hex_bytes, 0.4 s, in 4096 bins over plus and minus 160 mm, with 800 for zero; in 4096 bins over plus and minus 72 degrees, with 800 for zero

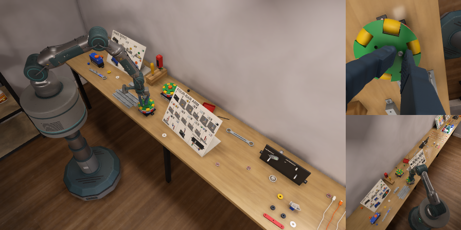R -245 1323 1225, 0 100 0, -98 0 -19, 14. Base. Camera 2235, -1 77 64, 100 1 0

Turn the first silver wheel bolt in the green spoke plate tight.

82A8187F08027FF737D72800800800
